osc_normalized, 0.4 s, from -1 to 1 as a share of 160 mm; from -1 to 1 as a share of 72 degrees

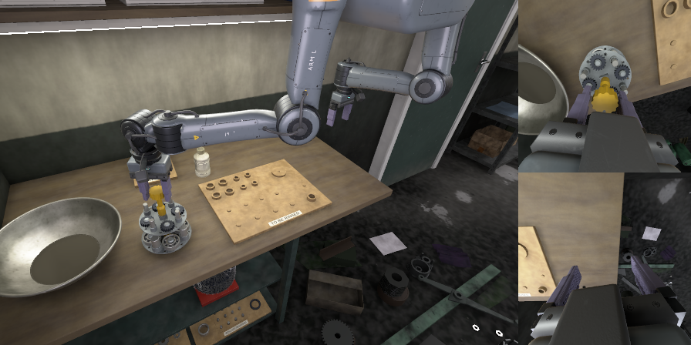R 274 -281 1001, 0 0 -100, 0 -100 0, 94. L 271 526 997, 0 0 -100, -65 -76 0, 49. Base. Camera -345 695 1519, 60 -53 -60, -63 -77 4

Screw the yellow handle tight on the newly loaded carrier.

[0.000, 0.000, 0.000, 0.000, 0.000, 0.000, -1.00, 0.001, -0.001, 0.001, -0.001, 0.002, 0.650, -0.04, 0.000, 0.000, 0.000]
